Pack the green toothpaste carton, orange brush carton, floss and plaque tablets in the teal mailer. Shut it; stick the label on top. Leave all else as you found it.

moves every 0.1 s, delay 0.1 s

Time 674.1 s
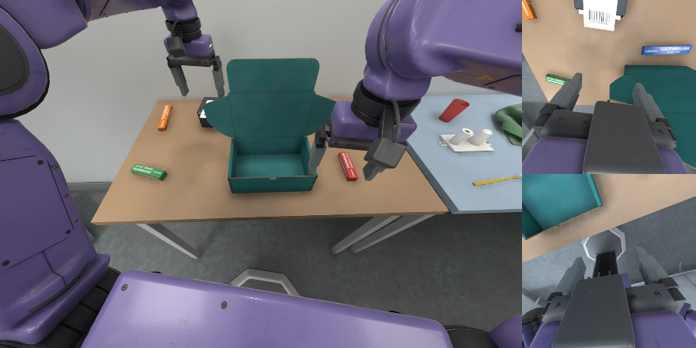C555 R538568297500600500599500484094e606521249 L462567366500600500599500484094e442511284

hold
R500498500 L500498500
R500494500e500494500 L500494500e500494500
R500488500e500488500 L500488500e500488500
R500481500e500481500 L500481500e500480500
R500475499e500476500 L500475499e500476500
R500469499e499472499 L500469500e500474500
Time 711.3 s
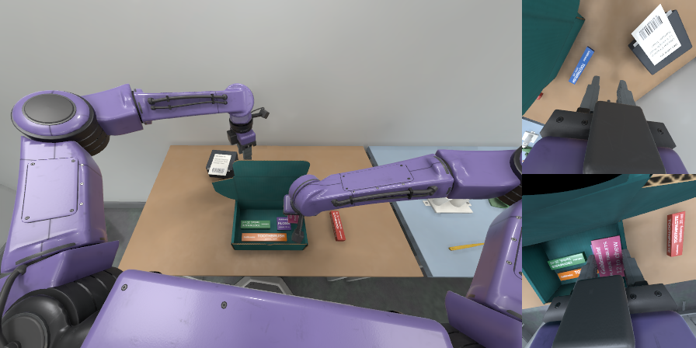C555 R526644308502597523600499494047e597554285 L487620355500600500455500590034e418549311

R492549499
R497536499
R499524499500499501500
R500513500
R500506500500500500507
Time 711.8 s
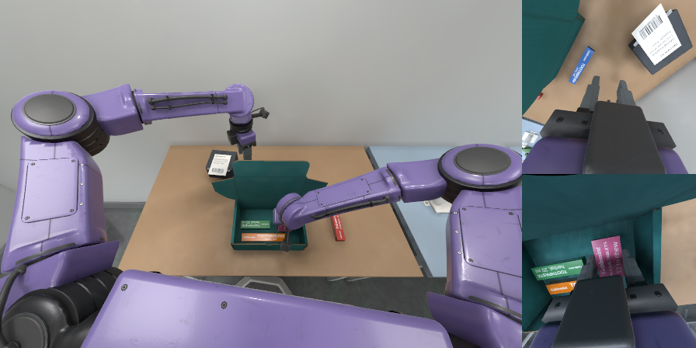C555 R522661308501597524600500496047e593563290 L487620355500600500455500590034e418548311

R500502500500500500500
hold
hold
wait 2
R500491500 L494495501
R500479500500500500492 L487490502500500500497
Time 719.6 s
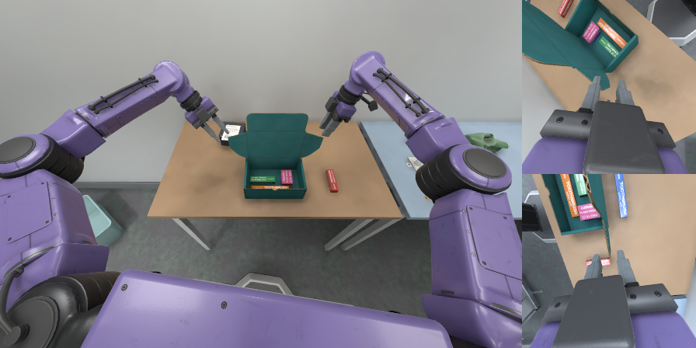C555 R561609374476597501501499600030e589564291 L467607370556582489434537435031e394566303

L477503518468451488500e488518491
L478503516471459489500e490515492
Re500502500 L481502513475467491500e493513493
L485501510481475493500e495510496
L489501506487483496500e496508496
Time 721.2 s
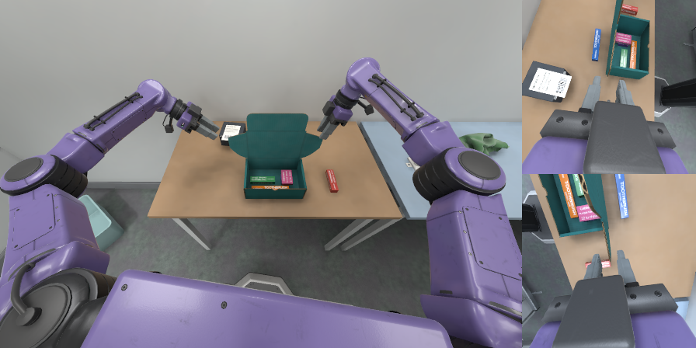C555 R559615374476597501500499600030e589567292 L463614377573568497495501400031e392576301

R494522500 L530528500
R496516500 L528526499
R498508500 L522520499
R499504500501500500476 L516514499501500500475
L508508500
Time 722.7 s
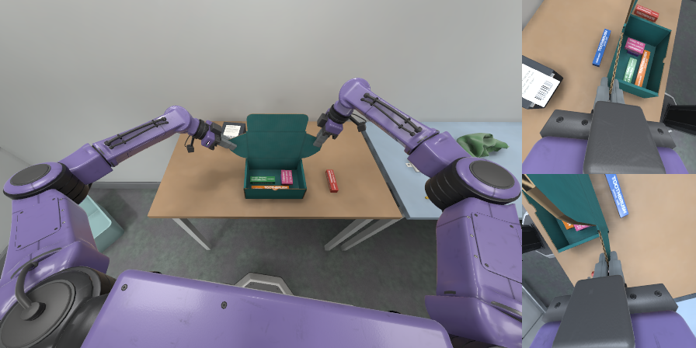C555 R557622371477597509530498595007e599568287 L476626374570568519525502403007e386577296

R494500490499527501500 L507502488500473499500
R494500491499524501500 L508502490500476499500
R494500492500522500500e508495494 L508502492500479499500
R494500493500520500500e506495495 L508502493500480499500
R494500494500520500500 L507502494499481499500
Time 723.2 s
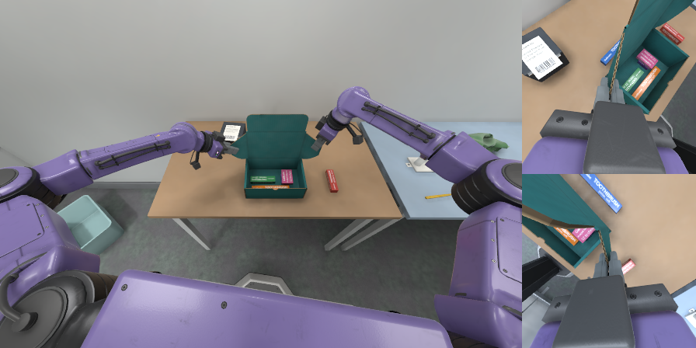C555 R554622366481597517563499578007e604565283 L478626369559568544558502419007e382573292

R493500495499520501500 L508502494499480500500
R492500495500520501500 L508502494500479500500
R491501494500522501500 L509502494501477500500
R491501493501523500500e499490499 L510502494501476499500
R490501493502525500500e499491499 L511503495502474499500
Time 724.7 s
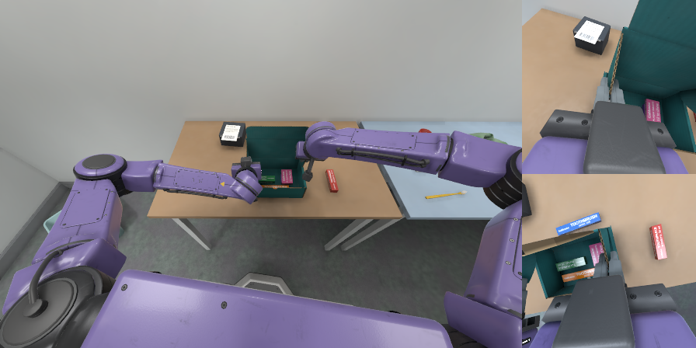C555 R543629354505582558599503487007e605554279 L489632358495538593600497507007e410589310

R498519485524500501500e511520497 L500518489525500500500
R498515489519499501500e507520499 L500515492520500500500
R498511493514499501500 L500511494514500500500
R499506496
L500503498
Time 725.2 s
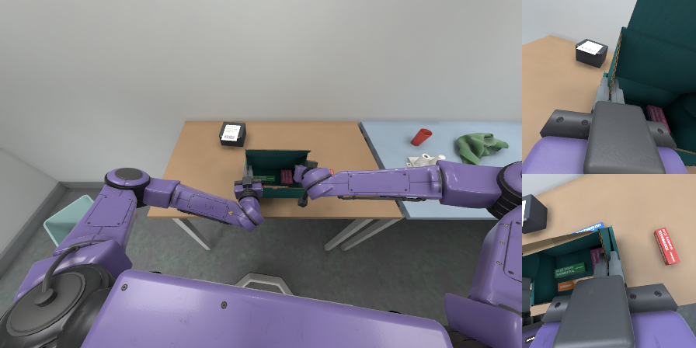C555 R542635350505564577599507488007e608561278 L489638354495512599600494505007e415598309

L500501499501500500500
hold
hold
hold
R500500500500500500523
hold
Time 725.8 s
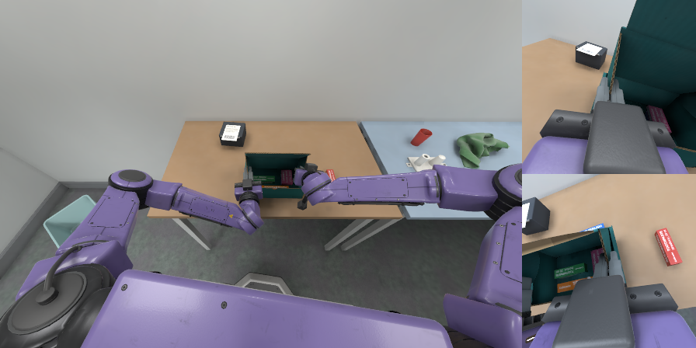C555 R542635349505563577599507489014e608562278 L489638354496511599600494505007e415599309

hold
hold
R500498498499500499500
R500494494499498498500
R499485485497496495505
R499475475495493492500
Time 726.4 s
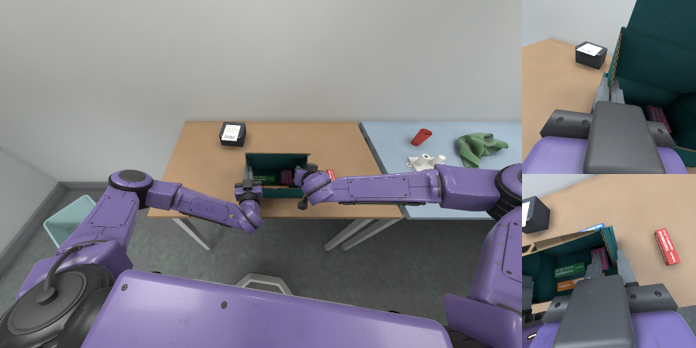C555 R542633347505564577599504490031e609560278 L489638354496511599600494505007e415599309

R498465466493489487512
R498457461490483483500
R495454461487479479508e505459476
R491453466485476477500e500460479
R484456475484473477509
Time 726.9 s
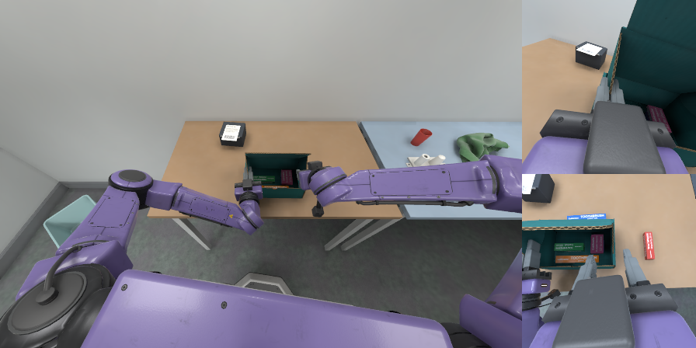C555 R539614332504575566596478519060e611545269 L489638354495511599600494505007e415599309

R476457484484472478500
R469459495485471479507
R464461504485470481500e470479513
R462464514485469482504e467488520
R463467523485468484500e465496525
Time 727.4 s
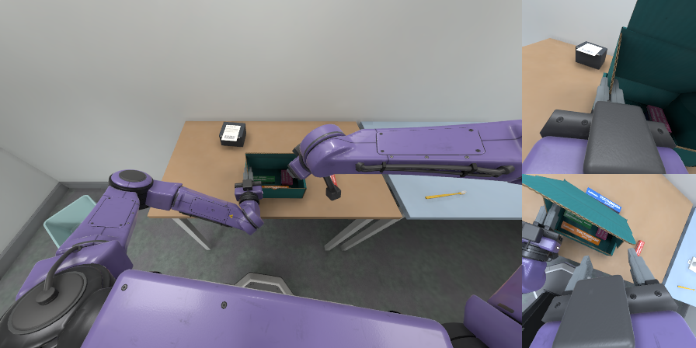C555 R526598332503587549569463562071e602534271 L489638354495511599600494505007e415599309

R467472531485468485500e464503527
R472476537485467486500e462509529
R476486542485466488500e462517531
R481500545486466489500e462524532
R486516541487469492500e466530530
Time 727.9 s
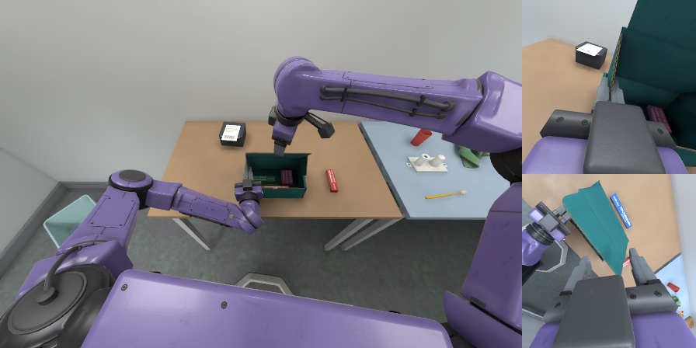C555 R516591349501596528524472593071e586538284 L489638354495511599600494505007e415599309

R491530533490474494500e474532524
R495534518493482496500e485527516
R498531501497490498500
R500526488
R501524482
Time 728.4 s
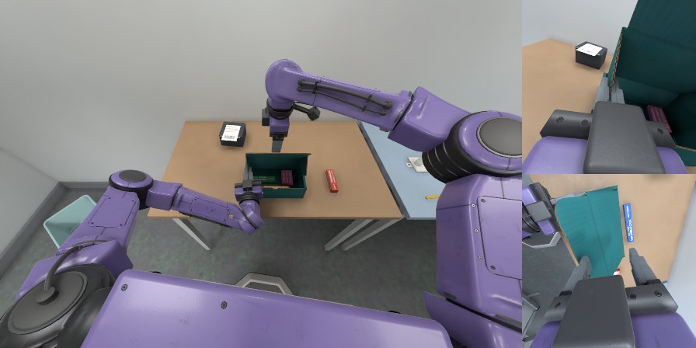C555 R514603352500598520503480598071e580548291 L489638354496511599600494505007e415599309

R501525482
R501528485
R501530489e507512502
R501532492e506515503
R501532496e503516504
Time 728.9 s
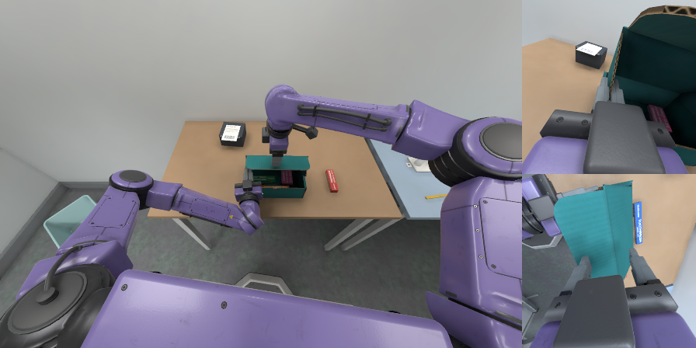C555 R514614347500598520503480598071e583551291 L489638354496510599600494505007e415599309

R501532501e500516505
R500529504e498515505
R500524506
R500513503
R501500499
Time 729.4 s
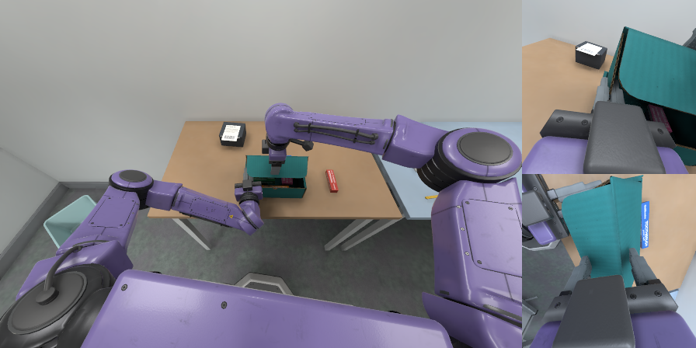C555 R514623348500598520503480598071e583556292 L489638354496511599600494505007e415599309

R501491495
R501488494
R501490494
hold
hold
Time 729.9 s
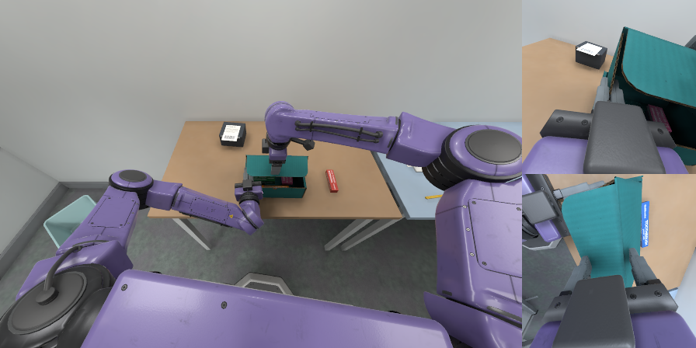C555 R514620346500598520503480598071e584553291 L489638354496511599600494505007e415599309

hold
hold
L500500500500500500523
hold
hold
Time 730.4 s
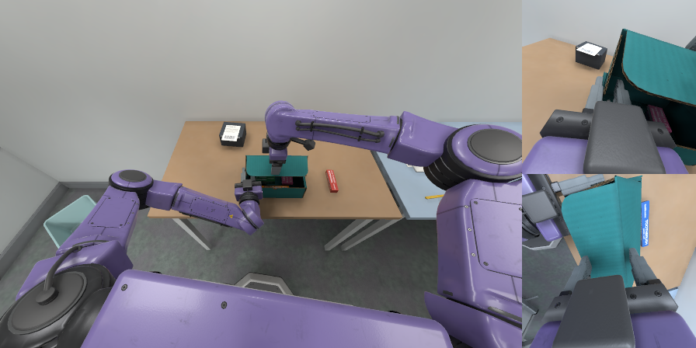C555 R514619346500598520504480598071e584553291 L489638354496511599600494505030e415599309

hold
L500500497
L501499492
L501498483
L502497471
L503495457
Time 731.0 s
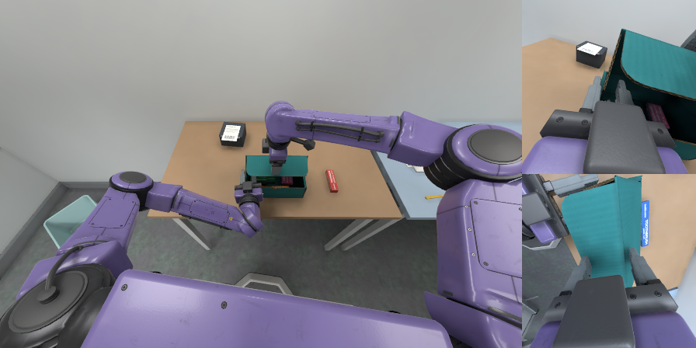C555 R514619346500598520504480598071e584553291 L489638349496511599600494505030e414601307

L505491444499500500500
L505480444495501499511
L505465454488502499500
L504451477481503498512
L503444502476503498500
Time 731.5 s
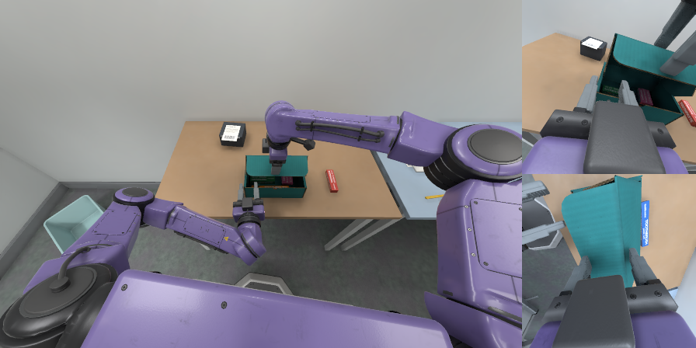C555 R514619346500598520504480598071e584553291 L490628330498523597600493504053e412610302

L498446524473504497514e484474508
L492453539471505497500e477459510
L484464547470506497512e469455504
L476477553470506496500e466460496
L471491556470506496509e468472490
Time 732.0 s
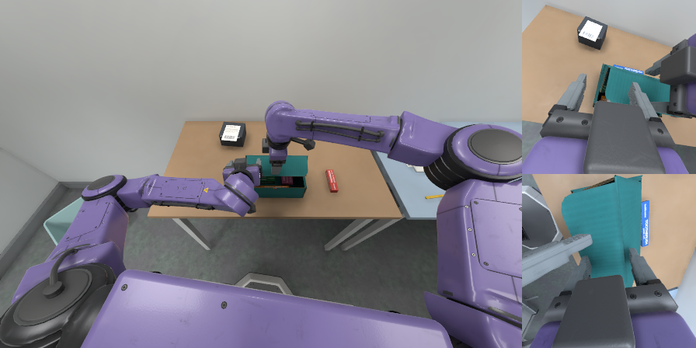C555 R514619346500598520504480598071e584553291 L485610347505564576600492501088e402595304

L469504557471505495500e477483490
L470517556471505496505e489492495
L474531553471505496500e501500501
L480544549471505497500e513507507
L486555543472505497500e523511512
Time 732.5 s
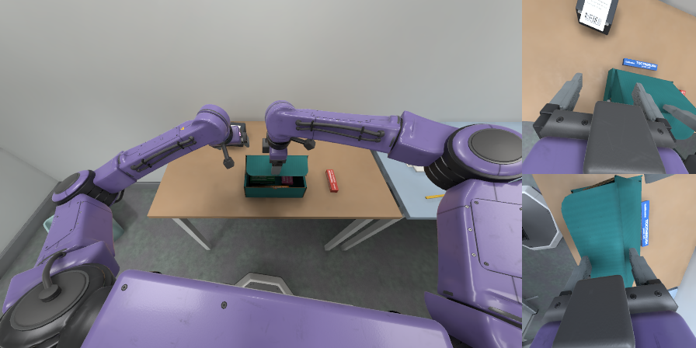C555 R514619346501598520504480598071e584553291 L475618368512588546599487498093e399591303

L490563537473505497500e531514515
L493567533474505498500e539515517
L495566528476504498500e544514517
L498563523480504499500e547512516
L499554517485503499500e542509513
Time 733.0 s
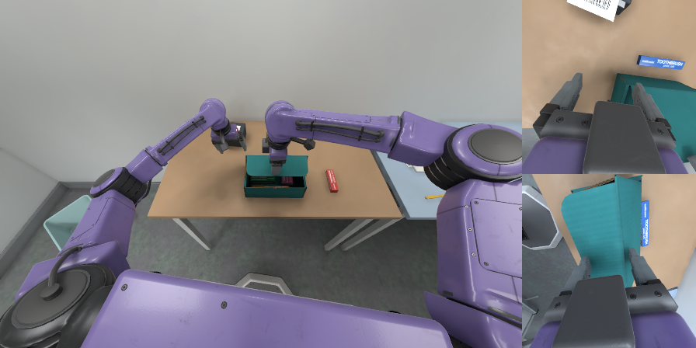C555 R514619346500598520504480598071e584553291 L473643383517598510598483497093e414597309

L500541511489502500500
L500527506
L500514502497501501500
hold
hold
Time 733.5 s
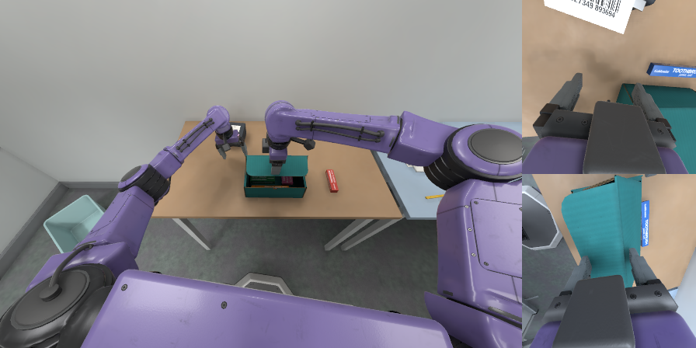C555 R514619346500598520504480598071e584553291 L473654386518598499598482497093e424598312

hold
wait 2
L505502499
L510503499
R500504500 L519504498
R500508499 L525504497
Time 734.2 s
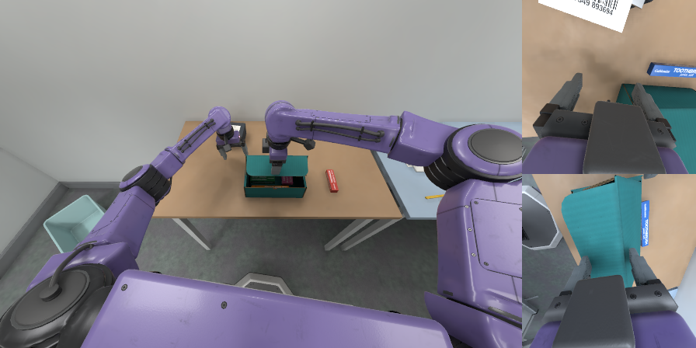C555 R514619346500598520504480598071e584553291 L475655385518598499598482497093e426598312

R500515498 L525505494
R500520497e501511502 L520504492e507506499
R500523498e501513503 L512503492
R500524501e500513503 L506501492
R500524506e497514504
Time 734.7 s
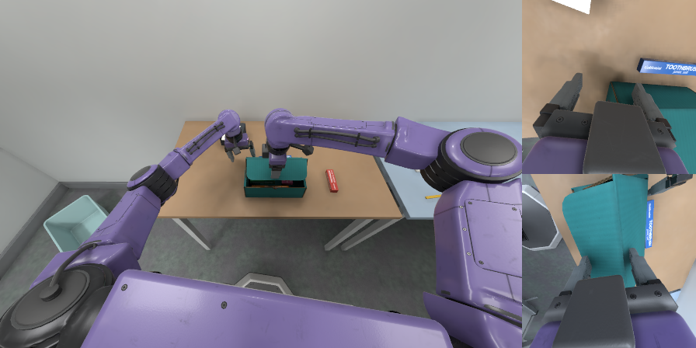C555 R514626345500598520503480598071e584557292 L483656383518598500598482497093e428600312

R500524510
R500522513
R501521514 L500501499
R500522512
R500523509
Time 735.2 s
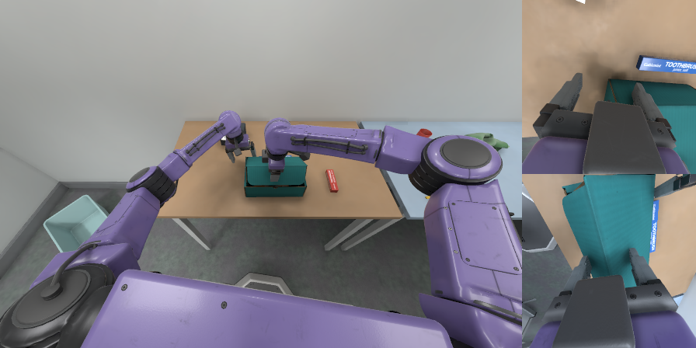C555 R514635349500598520503480598072e582562294 L483656382518598500598482498093e427600312

R500521504
R500519500500500500522e501513501
R501515494500500500500e503508500
R500511490e505505499
R500506490
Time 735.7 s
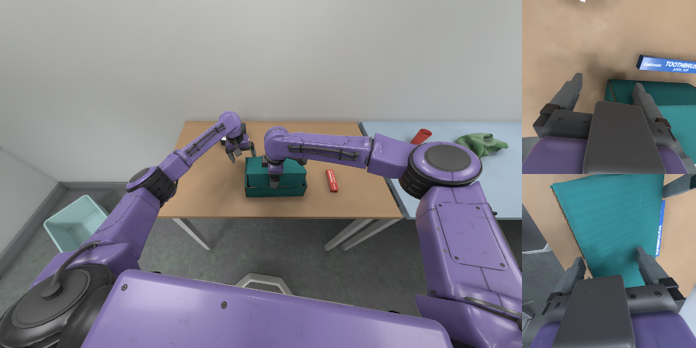C555 R514642349501598521503479598094e582565294 L483656382518598500598482497093e427600312

R500504493
R500503496493500501500
R500504496487500501500
R500505496482500500500
R500507496480500500500
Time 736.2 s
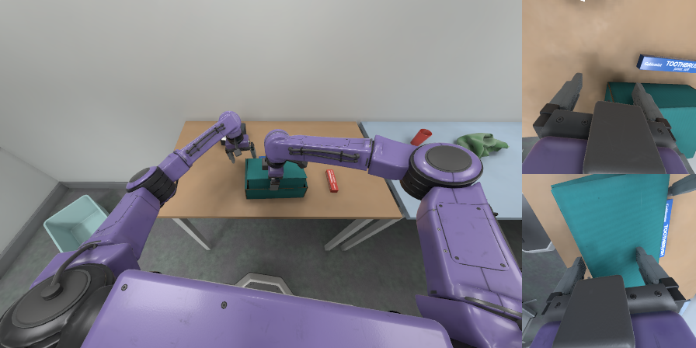C555 R514643347500599514503486599094e580566295 L483656382518598500598482497093e427600312

R500510497482500500500
R500512498486500501500
R500512499
R500509500496500500500
R500506500
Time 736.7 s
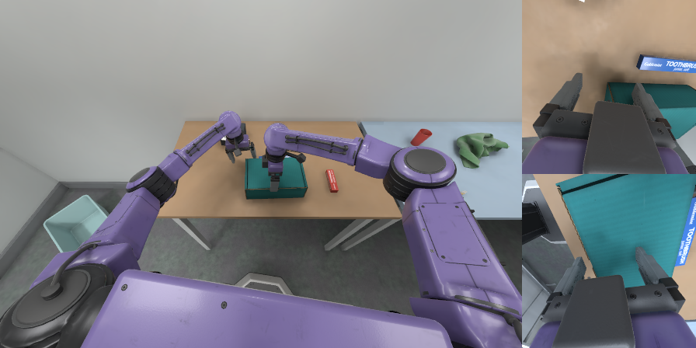C555 R514646346499600494503506600094e576570296 L483656382518598500598482497093e427600312

hold
hold
hold
hold
L500501502
L500502503
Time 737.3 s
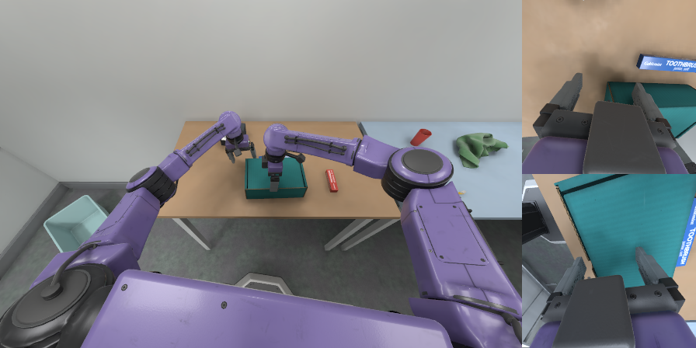C555 R514647346500600495503505600093e575570297 L483656382518598500598482497093e427600312

hold
hold
hold
R503496499e504503499 L500492501501501500500
R510487498e510496498 L500481502502503500500
R527476496e526488493 L497464505507508501500
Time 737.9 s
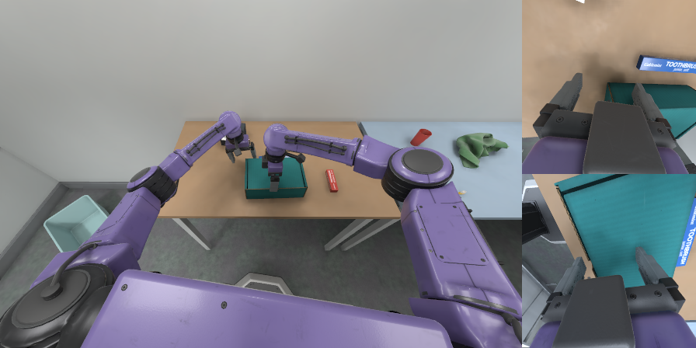C555 R514646346500600495503505600094e577570296 L483655382518598500598482496093e427599312

R544470493e539481488 L495452508512515501500
R561476490e553484480 L492457511518521502500
R570484489e557490475 L490472515522526504500
R575490489e556493471 L488489518524528506500
R576491490e553497468 L487500519525529508492
